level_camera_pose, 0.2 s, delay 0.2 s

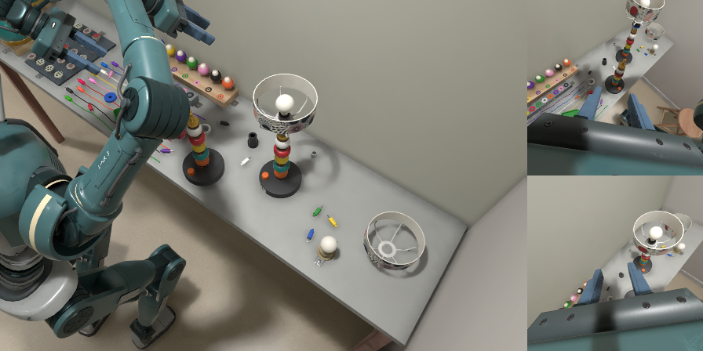R -129 562 718, 68 71 18, 27 -1 -96, 44. L -381 623 696, 71 71 -2, -4 0 -100, 47. Base. Camera 1026, 0 85 53, 100 1 0
R468640429568571518527499404044 L405656424571571498496500400047 B500500500

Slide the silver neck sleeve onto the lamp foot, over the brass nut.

R468641430568571518527499404044 B562493366
